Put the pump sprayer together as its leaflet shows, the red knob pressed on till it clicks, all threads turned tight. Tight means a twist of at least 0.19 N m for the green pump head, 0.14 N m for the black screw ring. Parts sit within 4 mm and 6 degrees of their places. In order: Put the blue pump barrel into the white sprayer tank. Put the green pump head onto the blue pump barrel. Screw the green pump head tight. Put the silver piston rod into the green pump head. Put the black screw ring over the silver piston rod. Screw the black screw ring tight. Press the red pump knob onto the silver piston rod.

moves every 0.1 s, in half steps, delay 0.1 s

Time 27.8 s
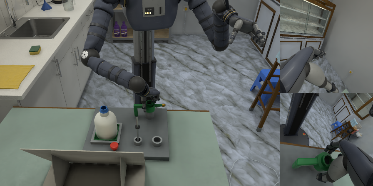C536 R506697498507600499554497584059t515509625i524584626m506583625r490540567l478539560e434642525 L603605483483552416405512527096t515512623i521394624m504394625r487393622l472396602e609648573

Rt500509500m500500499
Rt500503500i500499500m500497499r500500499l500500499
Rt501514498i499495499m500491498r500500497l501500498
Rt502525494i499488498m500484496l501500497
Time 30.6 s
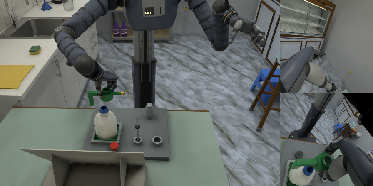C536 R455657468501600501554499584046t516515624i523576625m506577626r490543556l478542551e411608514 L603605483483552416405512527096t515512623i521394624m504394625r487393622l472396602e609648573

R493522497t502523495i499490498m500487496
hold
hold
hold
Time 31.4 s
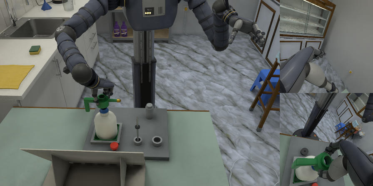C536 R454665468499600501553500585046t516515624i524576625m506577625r490543556l478542551e413610514 L603605483483552416405512527096t515512623i521394624m504394625r487393622l472396602e609648573

R500532500
R500528500
R500522500
R500516502
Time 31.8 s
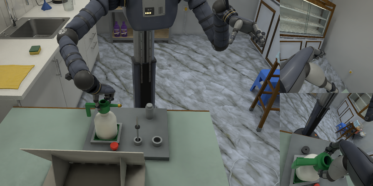C536 R454672468499600501552500585046t516515624i524576625m506577625r490543556l478542551e415613514 L603605483483552416405512527096t515512623i521394624m504394625r487393622l472396602e609648573

R500508502t500524495
R500502500
hold
hold
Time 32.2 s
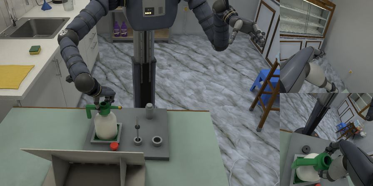C536 R454674468499600501552500585046t515515624i524576625m506577626r490543556l478542551e415613514 L603605483483552416405512527096t515512623i521394624m504394625r487393622l472396602e609648573

R498500500
R498502500
R498506500
R500508500
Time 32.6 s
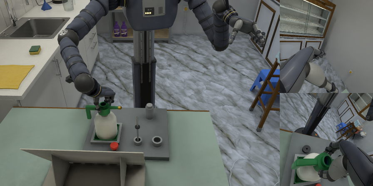C536 R454674468499600501552500585046t515515624i524576625m506577626r490543556l478542551e415613514 L603605483483552416405512527096t515512623i521394624m504394625r487393622l472396602e609648573

hold
R500502500500506502500
R500504500500542502500
R500504500498580500500
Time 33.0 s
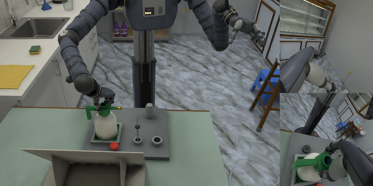C536 R454675468498600501569501572046t515515624i524576625m506577625r490543556l478542551e413614516 L603605483483552416405512527096t515512623i521394624m504394625r487393622l472396602e609648573

R500504500498598498500e427496557
R500504500500604498500
R500504498500604500500t502523496
R500504498500602500500
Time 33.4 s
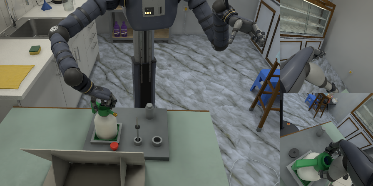C536 R454675467499600501600501505046t515515624i524576625m506577625r490543556l478542551e398612529 L603605483483552416405512527096t515512623i521394624m504394625r487393622l472396602e609648573

R500504498500596498500
R500504498500590498500
R500504498500582498500t503525495
R500504500500574500500
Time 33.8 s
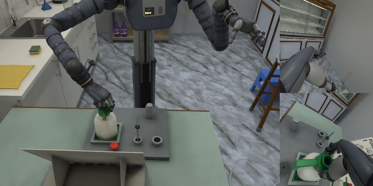C536 R454675467500600501583500444046t515515624i524576625m506577625r490543556l478542551e388607539 L603605483483552416405512527096t515512623i521394624m504394625r487393622l472396602e609648573

R500504500500568500500
R500504500500566500500
R500504500500566500500
R500504500500568498500
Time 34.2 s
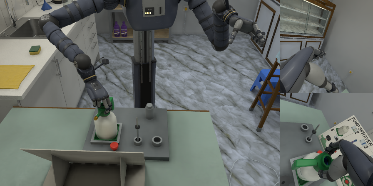C536 R454675467501600501552501415046t515515624i524576625m506577625r490543556l478542551e386605542 L603605483483552416405512527096t515512623i521394624m504394625r487393622l472396602e609648573

R500504500500574498500
R500504500500586500500
R500504500500596500500
R500504498500602500500
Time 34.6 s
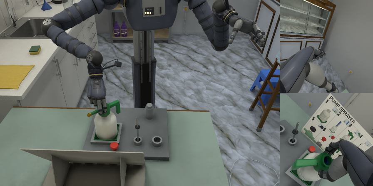C536 R453675467502600500493500400046t515515624i524576625m506577625r490543556l478542551e390613540 L603605483483552416405512527096t515512623i521394624m504394625r487393622l472396602e609648573

R500504498500604502500
R500504498500604502500e576566453
R500504500500588502500t502515498i499494499m500492498
R500504500500548502500t500503500i500499500m500499500
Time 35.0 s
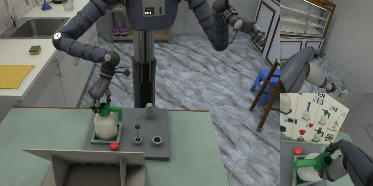C536 R453675467501600499426500433047t515515624i524576625m506577625r490543556l478542551e404627532 L603605483483552416405512527096t515512623i521394624m504394625r487393622l472396602e609648573

Rt500499500i500501500m500501500
Rt501498500i500503500m500502500
Rt501497500i500504500m500504500
R502502498t501495500i500506500m500506500r500499501l500499501
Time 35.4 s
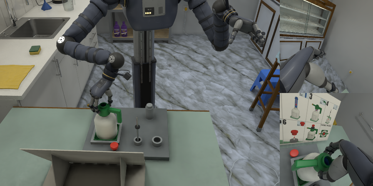C536 R453676467501600499424500435054t515511624i524579625m506580625r490543556l478542551e406628531 L603605483483552416405512527096t515512623i521394624m504394625r487393622l472396602e609648573

R502492498500482500500t500492500i500508500m500508500r500499502l501497503
R502472500500436500500t500495500i500507500r500498506l500499504
R500466500500400500500t500498500r500499504l500499503
R498478502500386500500r500499507l500500505
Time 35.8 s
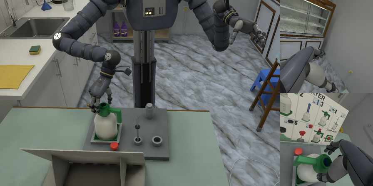C536 R454671467501600500457500410066t515505624i524587625m506587625r490541561l478540554e397620536 L603605483483552416405512527096t515512623i521394624m504394625r487393622l472396602e609648573

R499492504500386500500t500501500
R502496502500396498500l501500504e452424531
R504498499500406498500e470426511
R500498498500418498500r500500501e482440502
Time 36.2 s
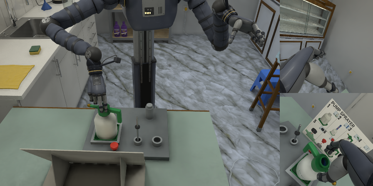C536 R454671467500600501534501406066t515506624i524587625m506587625r490541565l479539559e386604542 L603605483483552416405512527096t515512623i521394624m504394625r487393622l472396602e609648573

R498498498500430498500
R498498500500434498500
R498498500500434498500
R500498498500434498500e510502481
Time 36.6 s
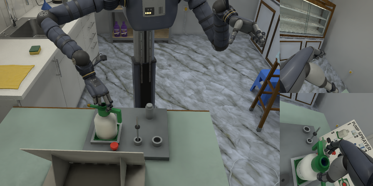C536 R453670467500600501576501435066t515506624i524587625m506587625r490541566l479539559e386600540 L603605483483552416405512527096t515512623i521394624m504394625r487393622l472396602e609648573

R502498500500432500500
R502498500498428500500
R502500500500414500500
R500500502500396500500
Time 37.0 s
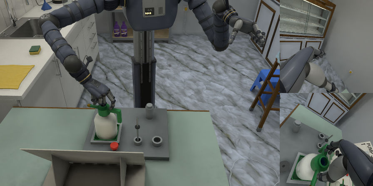C536 R453670467499600500599501485066t515506624i524587625m506587625r490541566l479539559e391604534 L603605483483552416405512527096t515512623i521394624m504394625r487393622l472396602e609648573

R500500500500384500500
R502504500500382500500e579518423
R502514500500384500500
R500524500500386502500t500502500i500497500m500497500
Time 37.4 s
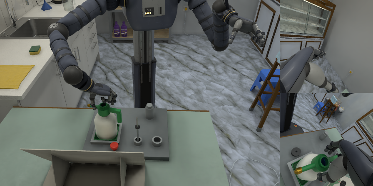C536 R454672467501600500568499573066t515506624i524587625m506587625r490541566l479539559e407609518 L603605483483552416405512527096t515512623i521394624m504394625r487393622l472396602e609648573

R500524500501422504500t500511500i500488500m500489500
R500514500500468502500t500512500i500487500m500488500
R496508501t500511500i500495500m500493500
R494504501498500502500t500498500i500501500m500495500
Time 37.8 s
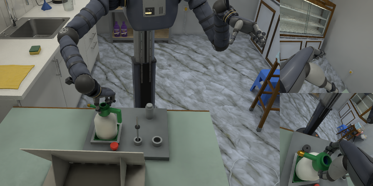C536 R454675467501600500548499588049t515514625i524579625m506577626r490541566l479539559e415611513 L603605483483552416405512527096t515512623i521394624m504394625r487393622l472396602e609648573

Rt501508499i499495500m500496499r500500499
R498504498500504502500t502521496i499488498m500491497r500500497l500500498
R500504498500536502500t503532492i498483497m500486495
R498502500500576500500r500500497l501500497e445498539
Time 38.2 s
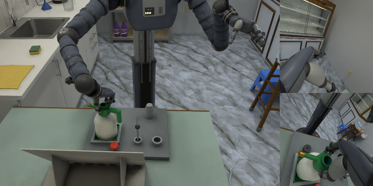C536 R454675467500600500557500582047t515516624i524579625m506576625r490541564l479539558e413611514 L603605483483552416405512527096t515512623i521394624m504394625r487393622l472396602e609648573

R496502501498598500500t503531492i498482497m500483495r500500497
R496502501500604500500r500500497l501501498
R498502500500604498500t503529493i498483497m500484496r500500497l500500498
R498502500500604498500t504527494i498484498m499485497r500500497l500500498e431472566
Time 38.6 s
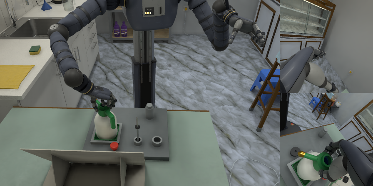C536 R454675467500600500599500512046t514516624i525578625m506576625r490540560l479540555e398610527 L603605483483552416405512527096t515512623i521394624m504394625r487393622l472396602e609648573

R498502500500596500500t504525495i497485498m499486497l500500498
R498502500500588500500t503523495i497486498m500487497r500501497l500501498
R498502500498580500500t502521496i498487498m500489497l500501498
R498502500498572500500t501520496i498488498
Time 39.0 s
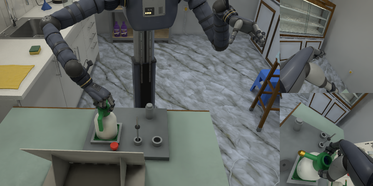C536 R454675467499600500590501457047t516515624i524578625m506576625r490541557l479541552e388603537 L603605483483552416405512527096t515512623i521394624m504394625r487393622l472396602e609648573

R498502502500564498500r499501499l500501499
R498502502500560498500l500501499
R500502502500560500500t502523496i498487498m500489497r499501499
R500502502500562500500
